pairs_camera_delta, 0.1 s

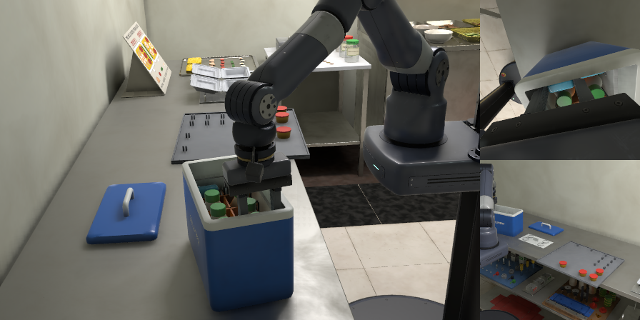R 37 112 944, 8 92 38, -97 17 -20, 46. Base. Camera 629, -4 -92 -39

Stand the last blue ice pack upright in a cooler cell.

position x=+1 y=+13 z=+5 rotation rx=+0.2 ry=+0.1 rz=-0.1 grip=-3 | base forward=+0 left=+0 turn_left=+0.0
